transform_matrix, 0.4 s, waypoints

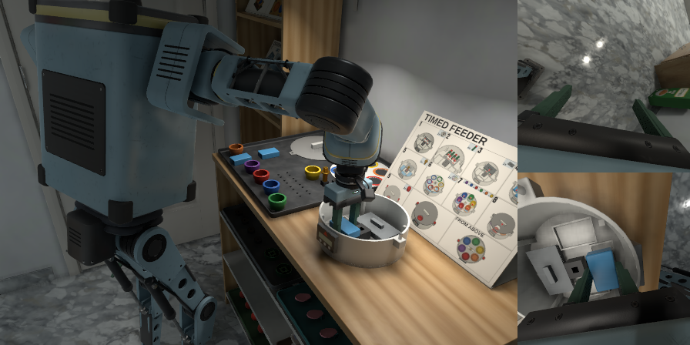R 193 -530 868, -2 -2 -100, -91 42 1, 41. L -17 321 458, -62 17 -76, -26 87 41, 110. Base. Camera -585 -829 1454, 71 52 -47, 58 -81 -1
right matrix: -0.415 -0.910 -0.018 0.193 -0.910 0.415 -0.018 -0.530 0.023 0.009 -1.000 0.868; gripper: 0.041
left matrix: -0.736 -0.263 -0.624 -0.017 -0.457 0.873 0.170 0.321 0.500 0.410 -0.763 0.458; gripper: 0.110
base: 0.000 0.000 0.000

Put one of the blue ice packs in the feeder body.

right matrix: -0.415 -0.910 -0.015 0.192 -0.910 0.415 -0.019 -0.530 0.023 0.006 -1.000 0.845; gripper: 0.035
left matrix: -0.736 -0.264 -0.623 -0.017 -0.457 0.873 0.170 0.321 0.500 0.410 -0.763 0.458
